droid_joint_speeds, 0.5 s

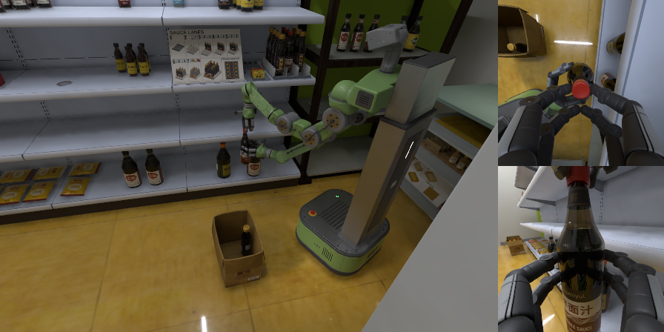R joints -48 52 -16 21 27 46 46, 643 276 544, 91 41 -1, 41 -91 0, 57, tips 18 -36 146, 18 38 146, -18 38 146, -18 -35 146. L joints 6 35 43 36 62 -151 -148, 643 263 667, 0 1 -100, 91 -41 0, 25, tips 19 20 147, 18 -21 147, -18 -8 146, -18 7 146. Torso joints 377. Base. Camera -497 1189 1489, 61 -51 -60, -62 -78 3

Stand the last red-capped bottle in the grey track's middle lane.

[0.00, 0.00, 0.00, 0.00, 0.00, 0.00, 0.00, 0.66, 0.000, 0.000, 0.000, 0.000, 0.000, 0.000, 0.000, 0.000, 0.000, 0.000, 0.000, 0.000, 0.00, 0.00, 0.00, 0.00, 0.00, 0.00, 0.00, 0.63, 0.000, 0.019, 0.000, 0.000, -0.025, 0.000, 0.000, -0.039, 0.001, 0.000, 0.043, 0.001, 0.000, 0.000, 0.000, 0.000]
